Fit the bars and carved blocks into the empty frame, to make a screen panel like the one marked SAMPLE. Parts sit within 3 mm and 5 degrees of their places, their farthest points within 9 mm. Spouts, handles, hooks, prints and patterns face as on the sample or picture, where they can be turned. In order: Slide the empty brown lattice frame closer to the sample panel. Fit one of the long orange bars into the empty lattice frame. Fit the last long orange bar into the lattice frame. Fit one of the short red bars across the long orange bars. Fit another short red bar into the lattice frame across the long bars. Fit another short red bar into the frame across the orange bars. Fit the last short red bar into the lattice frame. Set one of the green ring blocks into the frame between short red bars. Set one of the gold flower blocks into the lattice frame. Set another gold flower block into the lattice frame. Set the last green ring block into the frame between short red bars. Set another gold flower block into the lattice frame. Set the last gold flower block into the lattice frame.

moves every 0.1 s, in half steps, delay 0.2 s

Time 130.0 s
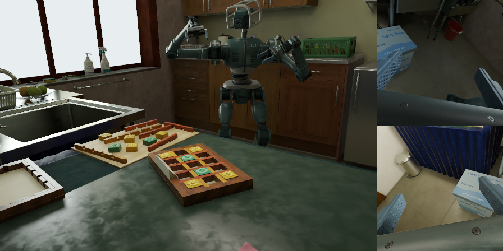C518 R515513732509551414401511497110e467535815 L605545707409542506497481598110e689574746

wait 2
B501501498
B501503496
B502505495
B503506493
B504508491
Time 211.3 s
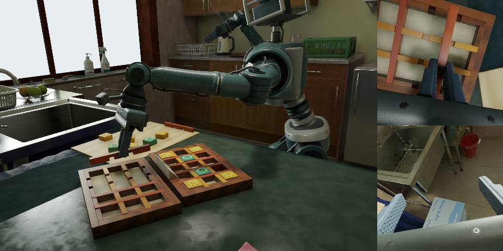C518 R523513674414551509517511598110e614535703 L451580428472595487458500591011e540538445

L500538487500502500500
L500522496
hold
hold
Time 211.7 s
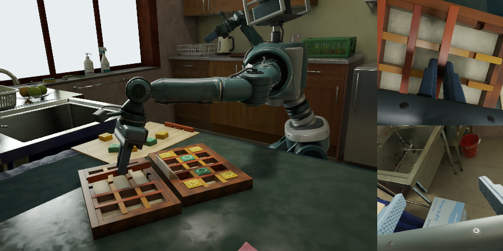C518 R523513674414551509517511598110e614535703 L451587423472595488460500591011e540539445

hold
L501500502
L502502504498500501500
L504504503
L503506501
L500506500
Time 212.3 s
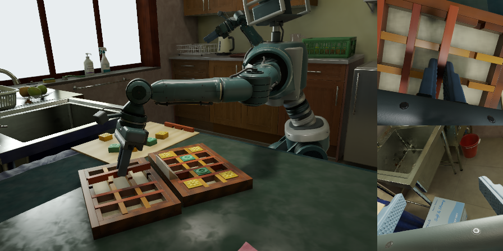C518 R523513674414551509517511598110e614535703 L451588423472595487460500591011e540539445

L500506500
L500506500
L500506500
L500506500
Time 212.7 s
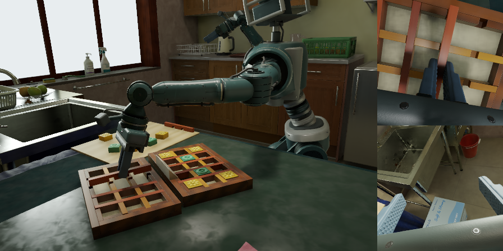C518 R523513674414551509517511598110e614535703 L451589423472595487460501591011e541539445

L497506499
L497508499499500503500
L498508501498500505500
L500508500498500505500
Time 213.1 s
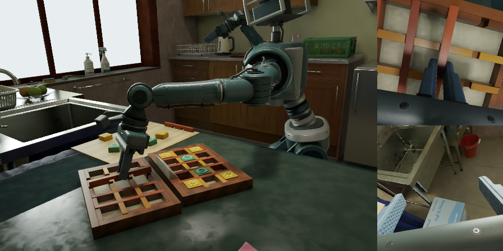C518 R523513674414551509517511598110e614535703 L451590423472595487460501591011e541539445

L501510502499500503500
L503514501498500501500
L500518500
L500520500
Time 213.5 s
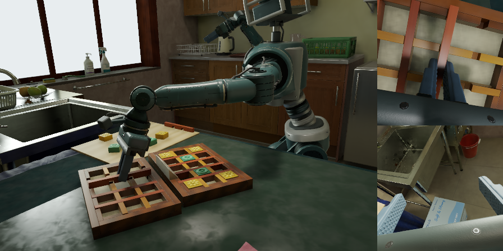C518 R523513674414551509517511598110e614535703 L451591423468594486459500591011e543538444

L500522500
L503526501
L503530501
L502532499
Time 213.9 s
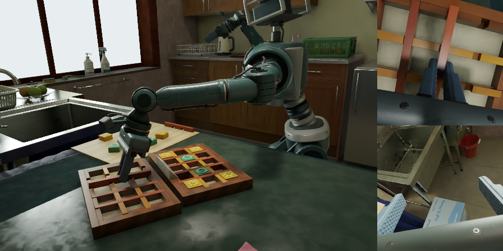C518 R523513674414551509517511598110e614535703 L451592423466593485459500591011e544538444

L500534500
L500532500
hold
hold
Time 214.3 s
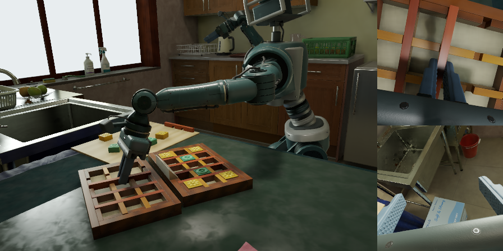C518 R523513674414551509517511598110e614535703 L451594423466593485459500591011e543538444

hold
hold
L501526502
L503528501
L503530501
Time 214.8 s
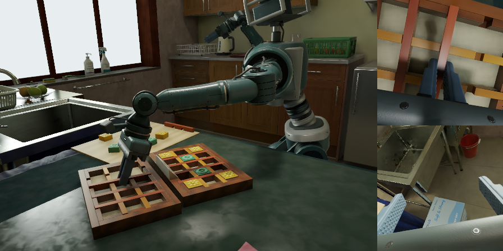C518 R523513674414551509517511598110e614535703 L451594423466593485459500591011e543538444

L503530501
hold
hold
L501532502
L501536502
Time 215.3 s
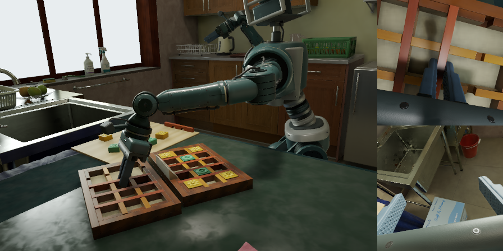C518 R523513674414551509517511598110e614535703 L451595423466593485459500591011e543538444

hold
hold
L501518502
L501506502501500497510
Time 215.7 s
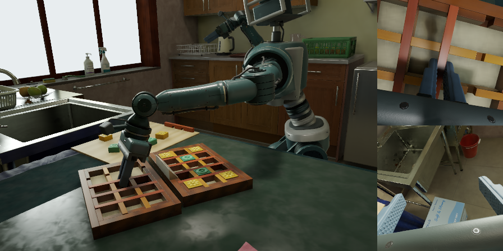C518 R523513674414551509517511598110e614535703 L451595423467593485459500591011e543538444

L501502502501500497509
hold
hold
hold
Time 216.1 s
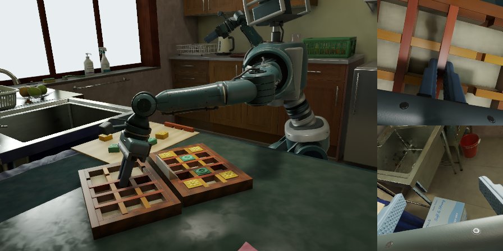C518 R523513674414551509517511598110e614535704 L451595423467593485459501591011e543538444

hold
hold
hold
L500482500
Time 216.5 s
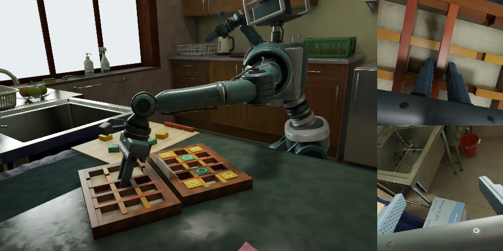C518 R523513674414551509517511598110e614535704 L451595423468594485459501591020e543538444

L500462500
L502440504500502500500
L504432513500504500512
L513444545500512500500
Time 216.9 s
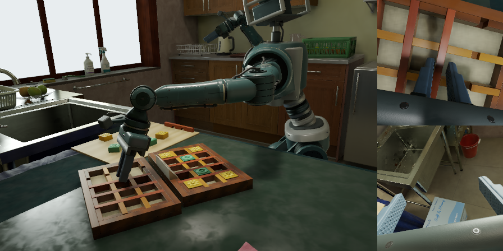C518 R523513674414551509517511598110e614535703 L451590423468594485459501591020e543538444

L521468576499520498500
L526486596499526498500
L527498602501528497500
L528502604501528497500
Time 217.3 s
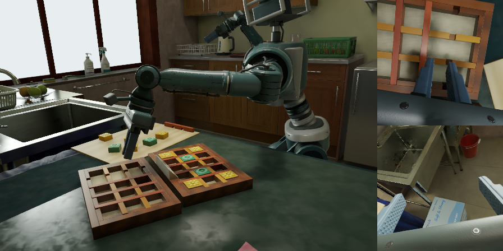C518 R523513674414551509517511598110e614535703 L455579438467594489472502596020e548536442

L528502604501528497500e513502496
L528502604501528497500e510504497
L528502604502530499500e506500499
L530502603501530497500e497504499
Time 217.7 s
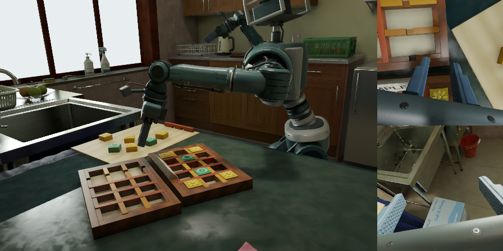C518 R523513674414551509517511598110e614535703 L461579457467594495490502600032e552536442

L530502603501528497500e490504503
L528502604501528497500
L528502604501528497500
L528500604501528497500
